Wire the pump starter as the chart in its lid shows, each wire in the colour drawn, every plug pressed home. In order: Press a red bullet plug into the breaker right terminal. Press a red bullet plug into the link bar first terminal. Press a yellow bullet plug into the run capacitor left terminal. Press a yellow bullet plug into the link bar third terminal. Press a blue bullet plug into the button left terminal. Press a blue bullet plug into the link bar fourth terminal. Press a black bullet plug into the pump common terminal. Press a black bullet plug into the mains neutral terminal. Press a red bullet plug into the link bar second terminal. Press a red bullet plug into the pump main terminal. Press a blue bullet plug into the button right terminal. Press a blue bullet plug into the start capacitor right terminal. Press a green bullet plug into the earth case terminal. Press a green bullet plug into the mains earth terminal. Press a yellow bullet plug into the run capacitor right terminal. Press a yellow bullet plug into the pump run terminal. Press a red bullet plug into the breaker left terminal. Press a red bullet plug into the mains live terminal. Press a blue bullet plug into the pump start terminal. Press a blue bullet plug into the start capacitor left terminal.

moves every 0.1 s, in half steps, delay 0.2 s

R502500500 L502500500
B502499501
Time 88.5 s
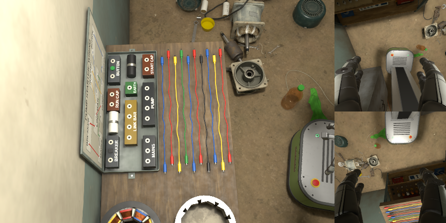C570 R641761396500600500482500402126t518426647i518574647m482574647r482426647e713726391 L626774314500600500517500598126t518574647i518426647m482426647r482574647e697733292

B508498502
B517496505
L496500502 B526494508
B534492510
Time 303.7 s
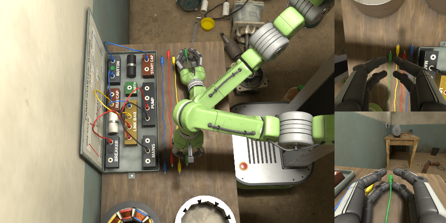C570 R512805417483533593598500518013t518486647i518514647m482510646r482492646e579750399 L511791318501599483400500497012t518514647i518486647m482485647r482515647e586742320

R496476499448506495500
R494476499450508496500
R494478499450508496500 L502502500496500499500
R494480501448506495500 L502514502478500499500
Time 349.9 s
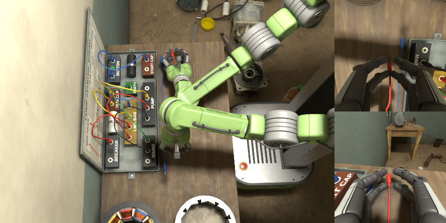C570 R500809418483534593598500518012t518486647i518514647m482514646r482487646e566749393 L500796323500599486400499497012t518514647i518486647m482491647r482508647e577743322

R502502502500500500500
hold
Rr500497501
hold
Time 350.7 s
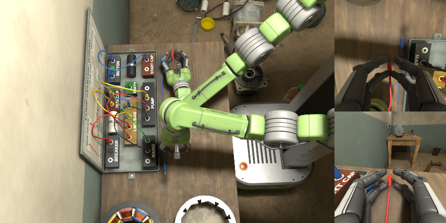C570 R499809417483527595598499518012t518486647i518514647m482514646r482487646e564749392 L500796323500599486400499497012t518514647i518486647m482491647r482508647e577743322

Rm500488496r500513495
Rm499490496r498510496
Rm499490496r498510496
Rr497510497
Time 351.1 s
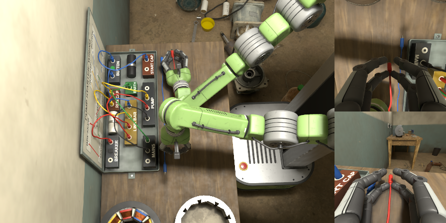C570 R499809417483527595598499518012t518486647i518514647m482509646r482491646e564749392 L500796323500599486400499497012t518514647i518486647m482491647r482508647e577743322

hold
hold
hold
hold
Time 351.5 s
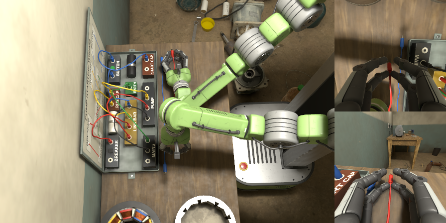C570 R499809417483527595598499518012t518486647i518514647m482509646r482492646e564749392 L500796322500599486400499497012t518514647i518486647m482491647r482508647e577743322

R505484503
R504468501496502501500 L502496500500498500500
R501458488483514511500 L504486493505480505500
R501456476470526518500 L505476485509458508500
R501454465463530523500 L506472481512448511500
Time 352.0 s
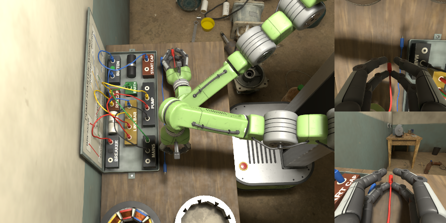C570 R500804416485531594599503515012t518486647i518514647m482509646r482492646e566747393 L500795322499599487400498491012t518514647i518486647m482491647r482508647e577744322

R502456464460532524500 L504472482512446511500
R501456465460532524500 L504472482512446511500
R501458465461532522500 L505472485510446510500
R503462464463532523500 L505476485510446510500
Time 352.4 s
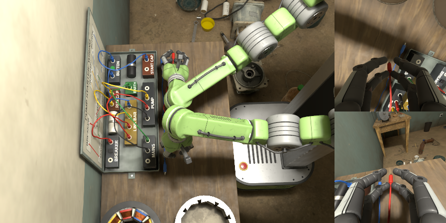C570 R500795407499558581597522486012t518486647i518514647m482509646r482492646e566742394 L501788318494600496414493450012t518514647i518486647m482491647r482508647e579745319

R503462458462532525500 L503478484512446511500
R503470447460532524500 L501482484512446511500
R501476437461532522500 L501486484510446510500
R501480429463532523500e495488495 L499488485510448510500
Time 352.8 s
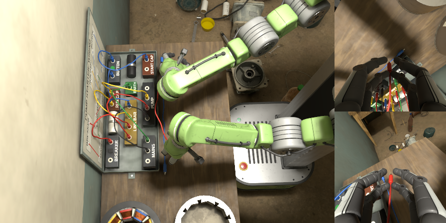C570 R500789397503579561585530457012t518486647i518514647m482509646r482492646e566739396 L501784315487599501441493420012t518514647i518486647m482491647r482508647e582747318

R500482422461532522500e499488496 L499488485512448511500e511510496
R502486421460532524500e505498497 L497486485512448511500e507500497
R502486421460532524500 L492486488510448510500
R502486421460530524500 L471490492508458510500
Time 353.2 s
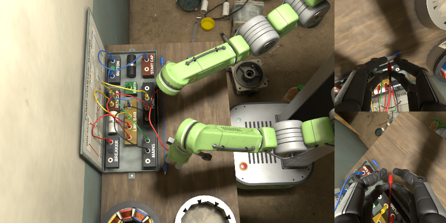C570 R500786381501592540570528434012t518486647i518514647m482509646r482492646e566737395 L500782312480598502471496404012t518514647i518486647m482491647r482508647e584749317

R500486420460530524500 L446492497507470508500
R499488418460532524500 L414496500504482503500
R499488418460532524500 L391500504
R499488418460532524500 L378500505
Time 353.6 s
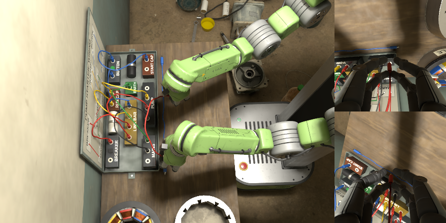C570 R499784363489598514548517414012t518486647i518514647m482509646r482492646e568744394 L489781310475597501495500400012t518514647i518486647m482491647r482508647e576749316

R500488422463528523500 L378500507
R502492451475518513500 L384508508
R504496482 L392518508
L413534506
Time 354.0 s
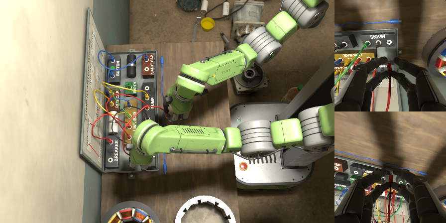C570 R498782347476597494529501404012t518486647i518514647m482509646r482492646e571751393 L463782311476597501495500400012t518514647i518486647m482491647r482508647e553740315

L438544505
L466540505499500504500
L487524503
L500510502
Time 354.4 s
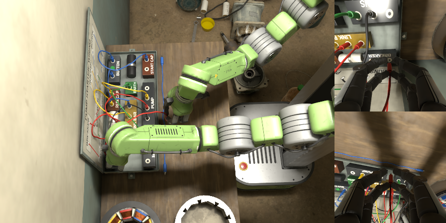C570 R498782347476597493529500404012t518486647i518514647m482509646r482492646e571751394 L448791312475597501496500400012t518514647i518486647m482491647r482508647e541734315

L502502500
hold
R502498502
hold
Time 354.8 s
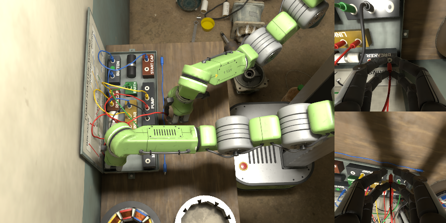C570 R499782347476597493529500404012t518486647i518514647m482509646r482492646e571751394 L448792312475597501495500400012t518514647i518486647m482491647r482508647e541734315

hold
L504496503
R503498505500500502500
hold
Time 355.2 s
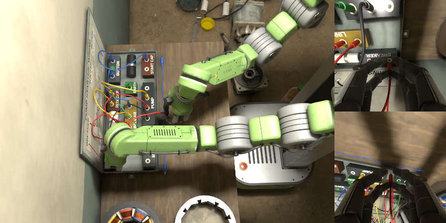C570 R498782347476597493529500404012t518486647i518514647m482509646r482492646e571751394 L448792312475597501495500400012t518514647i518486647m482491647r482508647e541734315

hold
hold
L502502502496500501500
L504506503494500501500
L504506503
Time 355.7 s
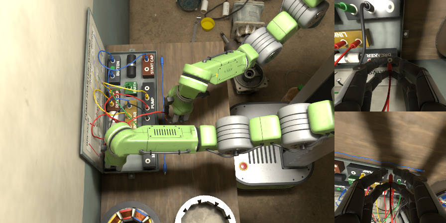C570 R498782348475597493529500404012t518486647i518514647m482509646r482492646e572751394 L448792312475597501495500400012t518514647i518486647m482491647r482508647e542735316

L504504501
L502506500
L504508501
L504508503
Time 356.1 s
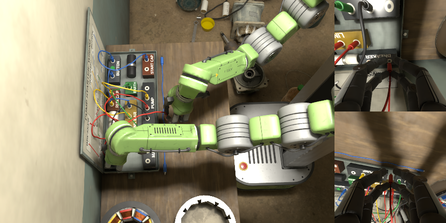C570 R498782348475597493529500404012t518486647i518514647m482509646r482492646e572751394 L448794312474597498495497400012t518514647i518486647m482491647r482508647e542735316

L504510503
L505512503
L508514502498500500500
L508514502
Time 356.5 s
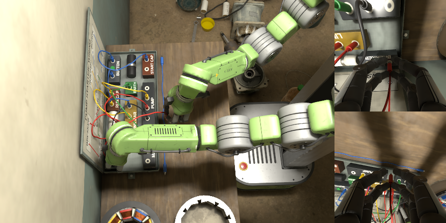C570 R499782348475597493529500404012t518486647i518514647m482509646r482492646e572751394 L448795312474597498495497400012t518514647i518486647m482491646r482508647e542736316

hold
hold
L506518501
L508526502
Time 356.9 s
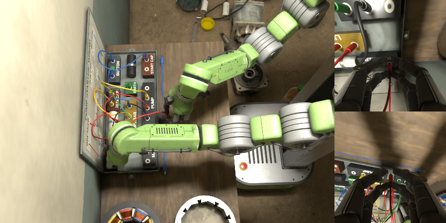C570 R499782348475597493529500404012t518486647i518514647m482509646r482492646e572751394 L449796312473596498495496400012t518514647i518486647m482491646r482508647e543736316

L510534502
L510538502
L508532502
hold
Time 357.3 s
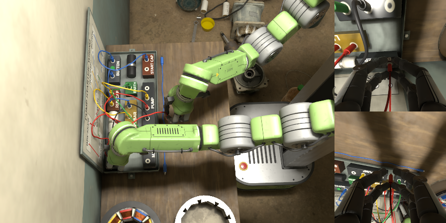C570 R499781348475597493529500404012t518486647i518514647m482509646r482492646e572751394 L449798313472596498495496400012t518514647i518486647m482491645r482508647e543737316

hold
L508516502501500496500m500493502r500506500
L506504501m500492502r500507500
L506490501500500498500m500491502r500508500
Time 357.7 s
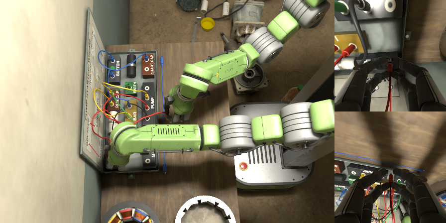C570 R499782348475597493529500404012t518486647i518514647m482509646r482492646e571751394 L449798313472596498496496400012t518514647i518486647m482491645r482510646e544738317

L506464501m500495501
L524446503500500502500m500501500r500501500
L540434504r500498500
L565436503
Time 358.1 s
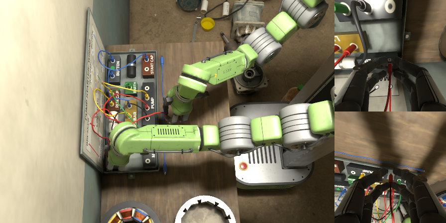C570 R498782348475597493529500404012t518486647i518514647m482509646r482492646e572751394 L450794313472596498496497400012t518514647i518486647m482483647r482517646e546739317

L585442502500500498500
L607464496503500496500
L618482492
L625494489503500496500
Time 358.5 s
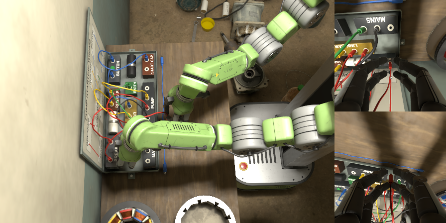C570 R499782348475597493529500404012t518486647i518514647m482509646r482492646e572751394 L467781313471596499496497400012t518514647i518486647m482486647r482515646e559745317

L626496486503500496500
L612498472503500495500
R501500494 L593500456
R500498449 L558502426
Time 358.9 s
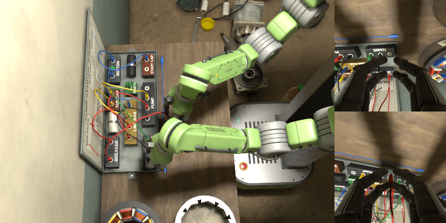C570 R499782348475597493529500404012t518486647i518514647m482509646r482492646e572751394 L489780310472596500496499400012t518514647i518486647m482486647r482514646e580751316

R501498400 L530506398
R495498376 L513508380500500498500
R486504381 L507506381
R460512406498500500500 L505502426
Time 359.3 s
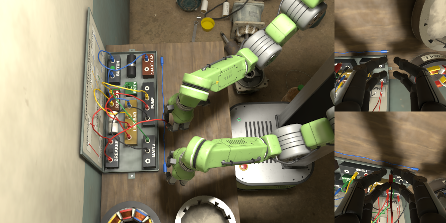C570 R498781334475597493529500404012t518486647i518514647m482509646r482492646e567747384 L500781293474596501496500400012t518514647i518486647m482486647r482514646e584752311

R436524435 L503498474
R426534462
R435540480
R459534491
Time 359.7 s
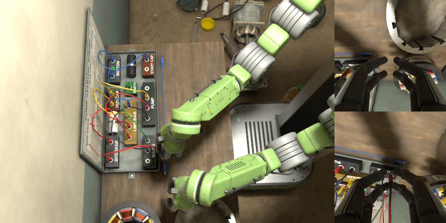C570 R488786316476597494528501404012t518486647i518514647m482509646r482492646e557736372 L501782279474597502495501400012t518514647i518486647m482486647r482514646e582751308

R480522496
R496512499
hold
hold
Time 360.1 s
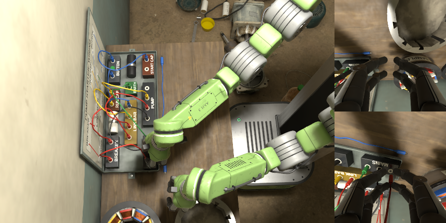C570 R480792313476597493528500404012t518486647i518514647m482509646r482492646e552732370 L500782280474597501496500400012t518514647i518486647m482486647r482514646e582751308

hold
hold
hold
R505502503504500501500
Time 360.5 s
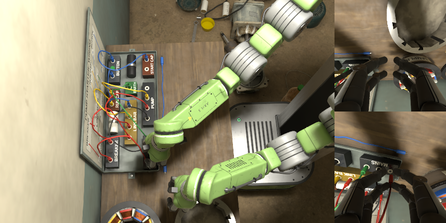C570 R480792313476597493529500404012t518486647i518514647m482509646r482492646e553733371 L500782280474597501496500400012t518514647i518486647m482486647r482514646e582751308

R507504504507500504500
R507506506 L504498503
R505506505502500500500
R501506504
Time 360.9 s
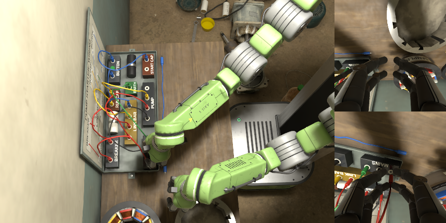C570 R481793314474597496529503404012t518486647i518514647m482509646r482492646e553733370 L500782280474597501496500400012t518514647i518486647m482486647r482514646e582751308

R502506502
R502510502
R504512503
R504512503
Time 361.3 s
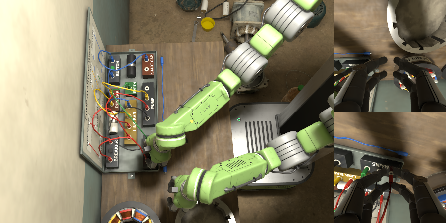C570 R481795314474597496529504404012t518486647i518514647m482509646r482492646e553733370 L501782280474597501496500400012t518514647i518486647m482486647r482514646e582751308

R505516505
R505514505
hold
hold
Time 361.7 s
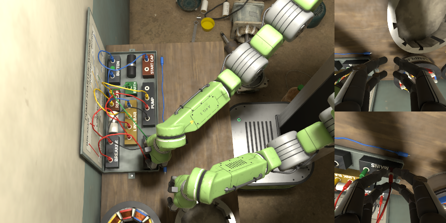C570 R481796314474596496529504404012t518486647i518514647m482509646r482492646e554733370 L501782280474597501496500400012t518514647i518486647m482486647r482514646e582751308

R507518506
R509528508
R509534508
R508534510
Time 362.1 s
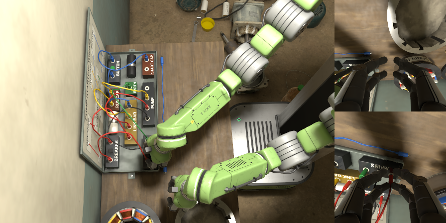C570 R481797314473596495529503404012t518486647i518514647m482508645r482491646e554734370 L501782280474597501496500400012t518514647i518486647m482486647r482514646e582751308

R508532510m500491497
R508532510503502495500
hold
R508530512
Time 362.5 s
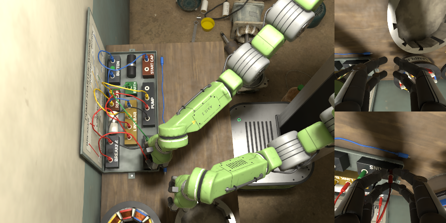C570 R481798314472596495529503404012t518486647i518514647m482508644r482491646e554734370 L501781280474596501496500400012t518514647i518486647m482486647r482514646e582751308

R508528512m500507503r500494501
R506520509503500496500m500508503r500493501
R505506507500500498500m500509503r500492501
R502482502m500505502
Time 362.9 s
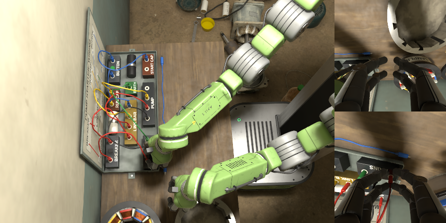C570 R482800314472596496528504404012t518486647i518514647m482513646r482488646e554735370 L501782280474597501496500400012t518514647i518486647m482486647r482514646e582751308

R504464501498500502500m500501500r500494501
R517450506m500498500
R536444512498500500500m500497499r500497501
R561440523496500497500r500500501
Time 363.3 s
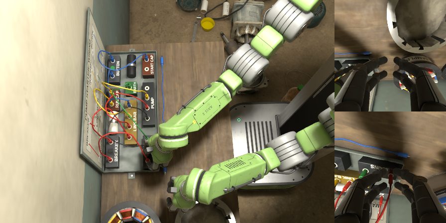C570 R483792314472596495528503404012t518486647i518514647m482516647r482483647e556737371 L500782280474597501496500400012t518514647i518486647m482486647r482514646e582751308

R576444536497500493500r500503500 L500502508500500498500
R567460559500504492500 L494518546501498488500
R544476581500506492500 L488536585499494477500
R521496605500508490500 L487552601499492473500
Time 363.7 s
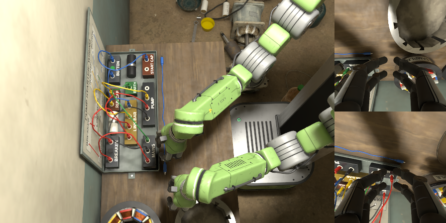C570 R496783321474596493527500404012t518486647i518514647m482514647r482484647e564744378 L500783284477597502496501400012t518514647i518486647m482486647r482514646e581751309

R504510619502508488500 L488564596499494473500
R494516624502510488500 L489578581501494478500
R493516623504510489500 L493582564499496484500
R493516623504510489500 L498556538500498492500
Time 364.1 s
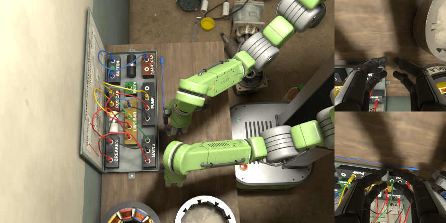C570 R498784344481598494522498402012t518486647i518514647m482514647r482485647e568750391 L498797303496600500501500400012t518514647i518486647m482486647r482514646e575751314

R494516624502510490500
R494516625502510490500 L504498501502500500500
R494518625504510491500
R493526623504510491500 L502498500
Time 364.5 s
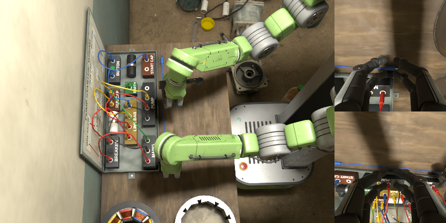C570 R496787370487599496515498401012t518486647i518514647m482514647r482485647e570752402 L497804308500600500502500400012t518514647i518486647m482486647r482514646e573753315

R491534619504510491500
R492542615504510491500
R493548613502508490500
R493552611502508490500
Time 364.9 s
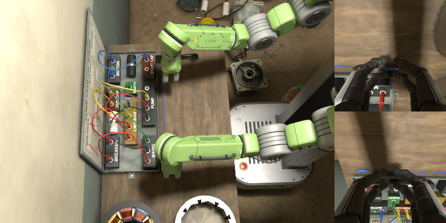C570 R495794395494600499508499400012t518486647i518514647m482514647r482485647e571754410 L497804308501600500502500400012t518514647i518486647m482486647r482514646e573753315

R495550603504508493500
R499532565503506496500
R501510525
hold
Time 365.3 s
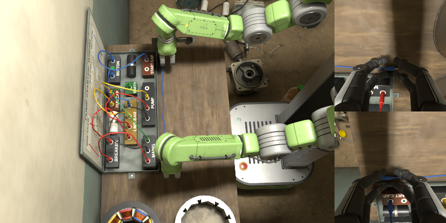C570 R493804415500600499502499400012t518486647i518514647m482514647r482485647e569756416 L497804308500600500502500400012t518514647i518486647m482486647r482514646e573753315

hold
hold
hold
R500500498
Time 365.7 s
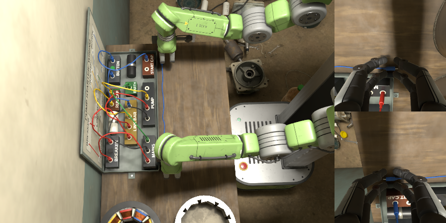C570 R493804415500600500502500400012t518486647i518514647m482514647r482485647e569756417 L497804307500600500502500400012t518514647i518486647m482486647r482514646e573753315

hold
hold
R502498498
hold
hold
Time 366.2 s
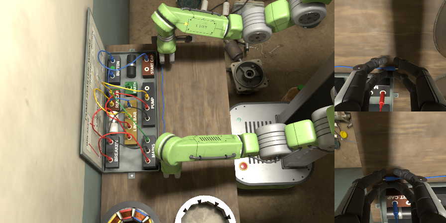C570 R493804415500600500502500400012t518486647i518514647m482514647r482485647e569756416 L497804308500600500502500400012t518514647i518486647m482486647r482514646e573753315

R492510500 L488512499500498502500
R484522501500498500500 L476524499
R484528501 L478526499
R490524500 L486524499
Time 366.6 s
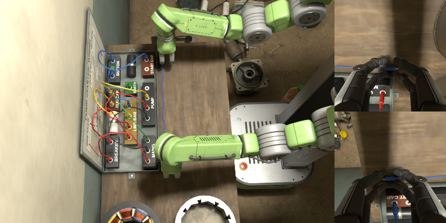C570 R491806415500600500503500400012t518486647i518514647m482514647r482485647e568756416 L495806307500600500503500400012t518514647i518486647m482486647r482514646e571753315

R498520502 L496520499
R504514501 L504516501
R506510501 L506508501
R508504500 L508504502
